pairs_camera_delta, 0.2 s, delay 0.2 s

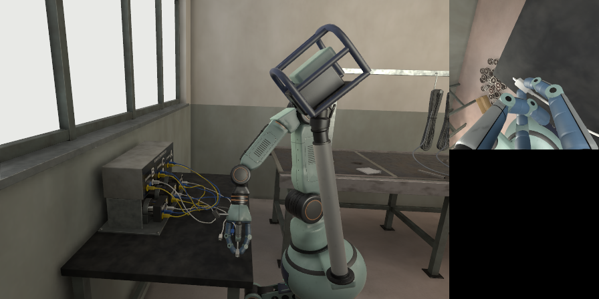R 44 340 946, -4 98 -19, 3 19 98, 19, tips 0 28 102, 12 1 148, -12 1 148. Base. Camera 599, 3 -97 -24

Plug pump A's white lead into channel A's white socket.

position x=-31 y=-79 z=+22 rotation rx=-0.4 ry=+9.6 rz=+2.4 grip=-15 thumb thumb_x=+0 thumb_y=+0 thumb_z=+0 index index_x=-18 index_y=-2 index_z=-9 middle middle_x=+18 middle_y=-1 middle_z=-8 | base forward=+0 left=+0 turn_left=+0.0
